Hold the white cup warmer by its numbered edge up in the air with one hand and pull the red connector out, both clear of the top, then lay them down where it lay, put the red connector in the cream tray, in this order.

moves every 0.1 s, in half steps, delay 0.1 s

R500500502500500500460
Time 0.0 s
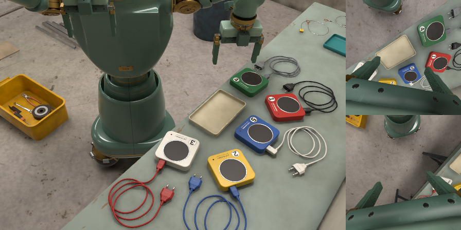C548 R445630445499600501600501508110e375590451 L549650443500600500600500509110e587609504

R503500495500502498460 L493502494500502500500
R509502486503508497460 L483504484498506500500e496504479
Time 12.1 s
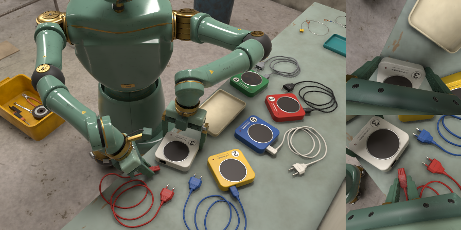C548 R488695374551586507536486408018e412655424 L511695402497600492593500463109e568643454

hold
hold
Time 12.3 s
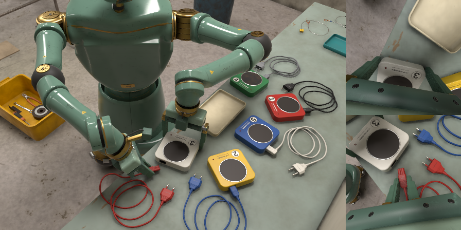C548 R488695374551586507536486408028e412654424 L511695402496600492593500463110e568643454

hold
R498494502 L500504502500500498500
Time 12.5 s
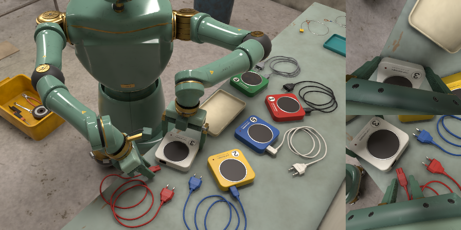C548 R488695374551586507536486408029e412654424 L511695402497600492593500463110e568643454

R492478500 L499504504
R474460499 L501506506502500498500
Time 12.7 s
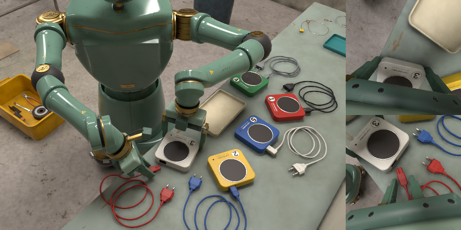C548 R488695374551586507536486408030e412654424 L511695401497600492593500463110e568643454

R450450495 L502508511504498499500
R426450492500500500540 L503510515504498499500
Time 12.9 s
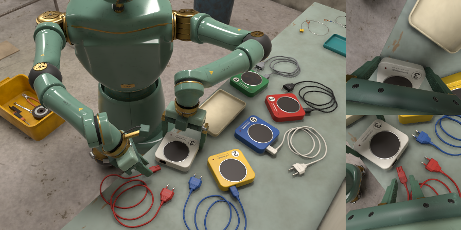C548 R486691373551586507536486408030e409652423 L511695402497600492593500464110e568643454

R410456491500500500540 L505510515505498497500
R402462491500500500540 L507510516
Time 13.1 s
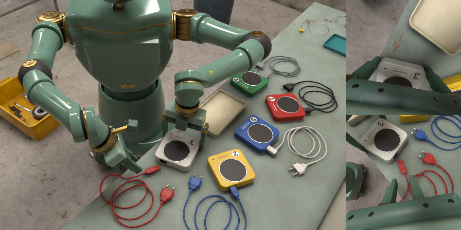C548 R477685372551586507536486408032e402649423 L511696403497600493594500465110e568642454

R398462491502500500517 L507508516504500499500
R411466493 L505500513
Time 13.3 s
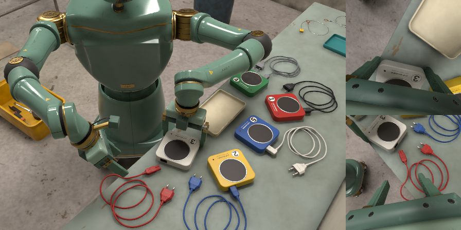C548 R467681371551586506536485408072e393647423 L512697404498600494594500465110e568643455

R431472496 L504500509
R458484497 L503500505500500500500
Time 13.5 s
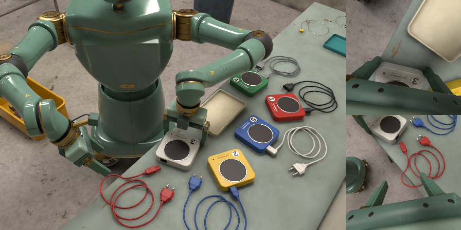C548 R457677370551586507536486408080e387645424 L513697405498600495594500465110e569643456

R482492498
hold
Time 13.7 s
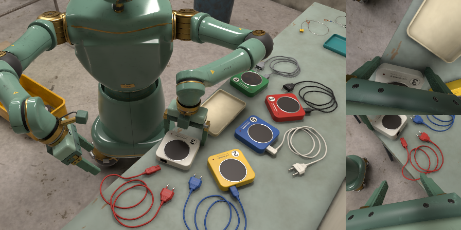C548 R451676369551586507536486408080e384644424 L513697406498600495594500465110e570643456

hold
hold
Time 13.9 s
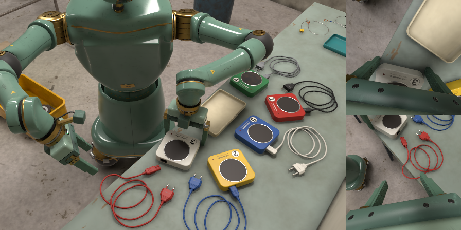C548 R451675369551586507536486408080e384644425 L513697406498600495594500465110e570643456

L500490502
L500478502
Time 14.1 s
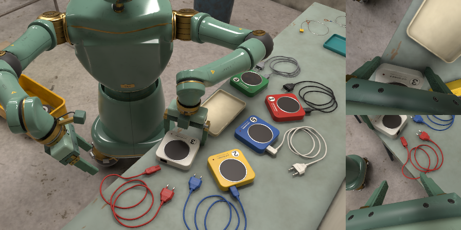C548 R451676369551586507536486408080e384644424 L513697406498600495594500465110e570643456

L496462499500502500500
L491454492500508500500
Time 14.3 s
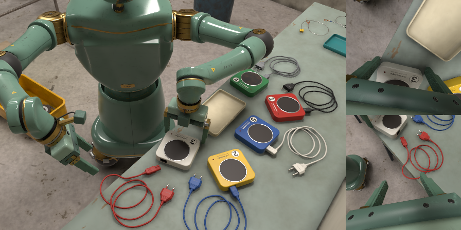C548 R451676369551586507536486408080e384644424 L513694406498600495594500465110e569641456

L481456475498518502500
L468464460498526502500
